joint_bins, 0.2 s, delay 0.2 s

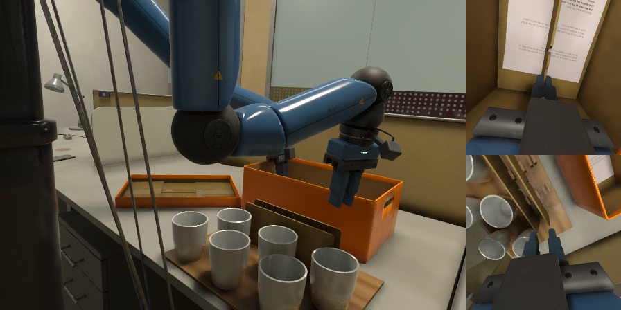R joints 22 -6 116 6 -111 -88, 372 -310 182, 2 11 -99, 93 -37 -3, 21. L joints -21 41 32 12 -69 -73, 605 -27 100, 0 -21 -98, -100 0 0, 2. Torso joints 781. Base. Camera -203 -524 387, 73 65 -21, 68 -74 5

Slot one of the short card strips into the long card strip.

119 128 126 135 130 114 56 128 128 127 128 128 128 0 128 128 128 128
